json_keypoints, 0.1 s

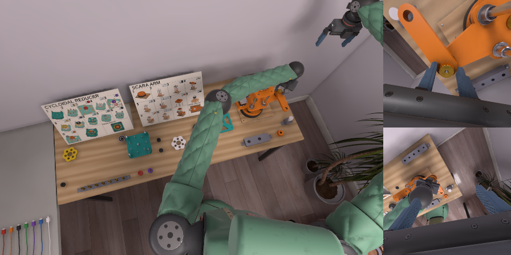R 944 -406 517, 0 0 -100, 5 -100 0, 110. L 885 -298 169, -1 -1 -100, 46 89 -1, 38. Base. Camera 170 178 1329, 35 3 -94, 8 -100 0
{"right": {"points": [943.5, -406.0, 637.3, 940.3, -341.2, 517.2, 947.1, -471.1, 517.4]}, "left": {"points": [886.1, -296.6, 289.1, 898.4, -272.1, 168.7, 871.5, -323.7, 169.5]}, "base": [0.0, 0.0, 0.000]}

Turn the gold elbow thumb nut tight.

{"right": {"points": [943.5, -406.3, 637.2, 940.3, -341.6, 517.2, 947.1, -471.4, 517.3]}, "left": {"points": [886.0, -295.8, 289.0, 885.7, -268.2, 168.6, 885.1, -326.5, 169.4]}}
